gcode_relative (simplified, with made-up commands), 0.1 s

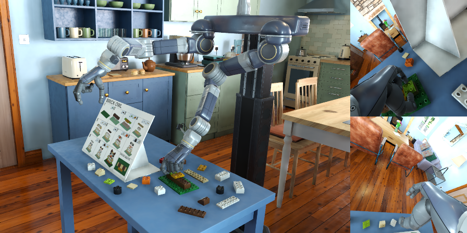R 711 -168 340, 0 0 -100, 92 -38 0, 60, tips 15 10 124, 24 84 125, 6 84 125, -10 40 67, -21 39 60. L 448 26 26, -1 -8 -100, -100 8 1, 16, tips 17 -25 107, 17 -67 108, 7 -45 63, -10 -43 56, -22 -42 51. Base. Camera 1239 975 641, -62 -73 -28, -77 64 3

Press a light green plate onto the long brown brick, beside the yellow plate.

T1 G91 G1 X0.0 Y0.0 Z0.0 A0.0 B0.0 C0.0 S59.7
T2 G91 G1 X-0.1 Y-0.3 Z-1.2 A-0.1 B0.2 C0.0 S0.4
T2 M100 (thumb) 0.5 -2.5 -1.5
T2 M100 (index) 0.5 2.0 -1.5
